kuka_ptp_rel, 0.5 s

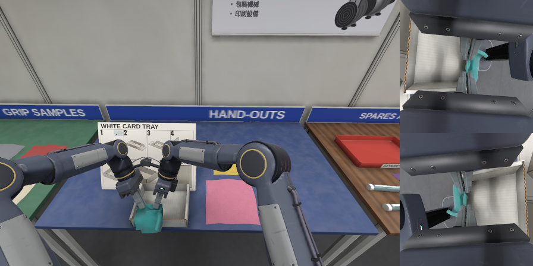R joints -23 65 16 67 -3 67 -49, 445 160 889, -35 34 -87, 93 1 -37, 3. L joints 28 43 31 87 -20 76 -75, 445 214 889, -35 -34 -87, -93 -1 37, 3. Torso joints 484. Base. Camera 60 2 1512, 80 0 -61, 0 -100 0

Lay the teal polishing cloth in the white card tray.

R: PTP_REL {A1 0.24, A2 1.30, A3 -0.47, A4 -1.78, A5 -0.92, A6 -0.75, A7 -1.09}
R: GRIP(0.5)
L: PTP_REL {A1 -0.62, A2 1.99, A3 -0.39, A4 -2.15, A5 -0.86, A6 -0.86, A7 -0.45}
L: GRIP(0.5)
